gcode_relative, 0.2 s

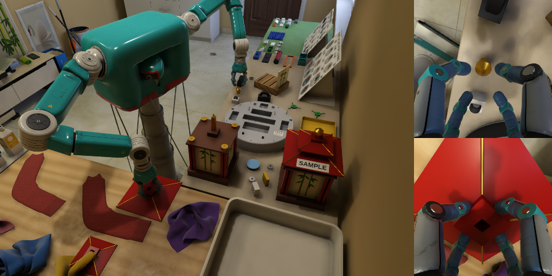R 366 -342 39, 0 0 -100, 94 33 0, 46, tips 0 -29 122, 28 0 122, 0 30 122, -31 0 123. L 224 471 73, 0 0 -100, 17 99 0, 45, tips 0 29 123, 29 0 123, 0 -29 123, -29 0 123. Base. Camera 967 -697 872, -49 57 -66, 78 63 -2

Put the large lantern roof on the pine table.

T1 G91 G1 X-0.2 Y0.5 Z-1.0 A0.2 B-0.3 C1.0 S32.1
T1 M100 (thumb) 0.0 -21.1 9.5
T1 M100 (index) 27.5 0.0 15.0
T1 M100 (middle) 3.0 29.0 15.0
T1 M100 (ring) -30.1 0.0 15.0
T2 G91 G1 X4.2 Y-7.3 Z2.4 A0.0 B0.0 C-4.5 S32.5
T2 M100 (thumb) 0.0 -7.1 -2.0
T2 M100 (index) -11.1 0.0 -2.9
T2 M100 (middle) 0.0 10.7 -2.9
T2 M100 (ring) 10.7 0.0 -2.9
